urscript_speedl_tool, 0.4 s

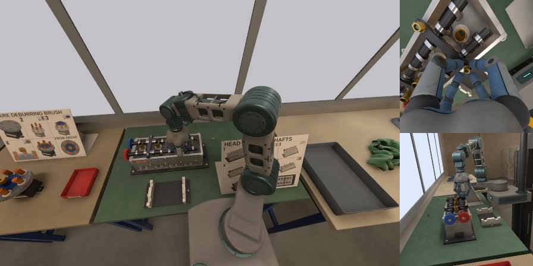R -98 565 385, 0 100 -1, 11 -1 -99, 24, tips 0 -22 157, 22 0 158, 0 21 157, -21 0 157. Base. Head -6 49. Camera 743, 0 75 66, 100 0 0

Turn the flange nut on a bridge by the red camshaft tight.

speedl(in_tool([0.001, 0.000, -0.001, 0.01, -0.01, -1.60]), a=5)
rq_move(238)
set_thumb([0.000, 0.020, 0.000])
set_index([-0.023, 0.000, 0.000])
set_middle([0.000, -0.019, 0.000])
set_ring([0.018, 0.000, 0.000])
set_base([0.000, 0.000, 0.000])
set_head([0.00, 0.00])
